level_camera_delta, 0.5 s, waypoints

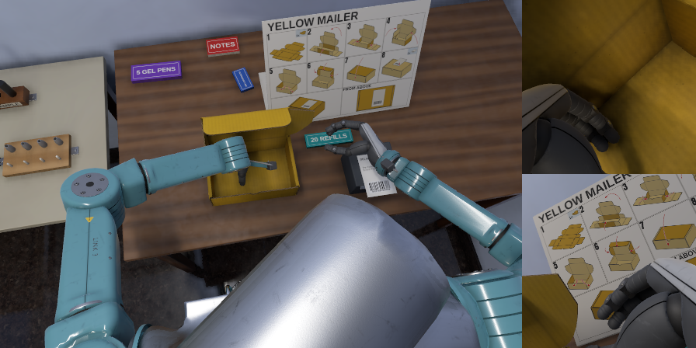R 182 827 390, -91 39 14, 16 3 99, 30, tips 15 24 124, 21 70 126, 4 69 125. L -44 931 336, 5 95 -32, 14 -32 -94, 39, tips 15 -19 125, 21 -72 125, 4 -74 125. Base. Camera 1736, 1 94 34, 100 -1 0

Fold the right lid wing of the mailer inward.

R516503528501524493501t500500500i500501500m500501500 L500513499500500500503t500500500i500495501m500499500 B500500500
